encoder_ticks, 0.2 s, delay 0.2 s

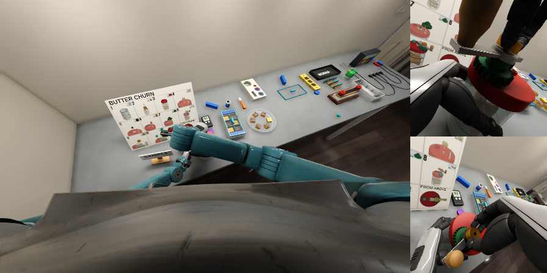R joints 34 0 -72 92 -5 -112 100, 370 10 195, 0 1 -100, 82 -57 -1, 20, tips 14 28 124, 24 63 125, 6 64 125. L joints 9 14 -59 63 66 22 36, 393 -11 78, 30 -88 -37, -95 -32 0, 96, tips 15 13 122, 20 -101 126, 4 -98 126. Torso joints 583. Base. Head -3 61. Camera 79 -2 743, 49 -2 -87, -5 -100 0
2432,2046,1227,3100,1994,779,3185,20,14,28,124,24,63,125,6,64,125,2154,2208,1376,2765,2795,2300,2459,96,15,13,122,20,-101,126,4,-98,126,583,0,0,2048,2018,2740

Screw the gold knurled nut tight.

2438,2045,1224,3100,1995,775,3174,25,14,25,124,25,66,125,6,66,125,2152,2208,1377,2766,2795,2302,2456,82,13,-3,125,20,-88,129,4,-88,126,583,0,0,2048,2019,2740
